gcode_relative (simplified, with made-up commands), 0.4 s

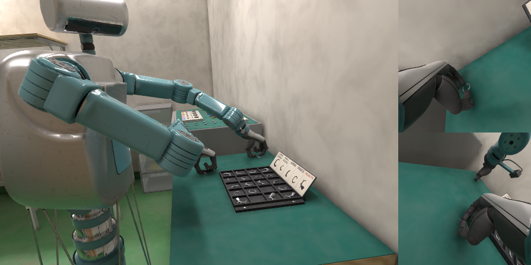R 419 89 -4, 0 1 -100, 94 33 1, 0, tips 18 38 107, 19 53 108, 6 43 74. L 662 207 -4, 0 0 -100, -96 -29 0, 8, tips 18 -30 106, 18 -64 108, 7 -43 74. Base. Camera 338 -770 372, 7 97 -23, 99 -9 -8

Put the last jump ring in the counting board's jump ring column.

T1 G91 G1 X0.2 Y-1.5 Z10.7
T1 M100 (thumb) 1.0 4.1 -2.7
T1 M100 (index) 1.9 -4.2 -2.7
T1 M100 (middle) -0.1 0.1 -4.6
T2 G91 G1 X0.1 Y0.1 Z-1.3 A0.0 B0.0 C0.0 S8.4
